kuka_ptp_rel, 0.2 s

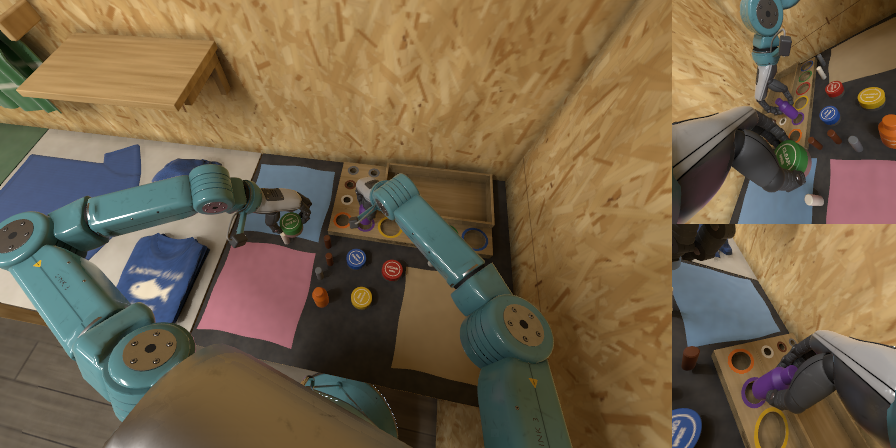R joints 85 -14 -81 50 61 -55 20, 563 184 101, -1 0 -100, 69 73 -1, 28, tips 15 24 124, 21 68 125, 4 66 125. L joints 66 89 -58 133 79 -54 16, 411 303 167, 0 0 -100, -86 52 0, 44, tips 15 -16 125, 21 -75 125, 4 -76 125. Torso joints 270. Base. Camera 189 11 781, 38 28 -88, 50 -86 -6

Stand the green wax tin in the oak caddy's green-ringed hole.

R: PTP_REL {A1 0.41, A2 -0.11, A3 -3.20, A4 -0.81, A5 2.02, A6 2.33, A7 0.62}
R: GRIP(13.0)
L: PTP_REL {A1 0.10, A2 0.03, A3 0.09, A4 0.02, A5 0.14, A6 -0.10, A7 -0.03}
L: GRIP(29.4)
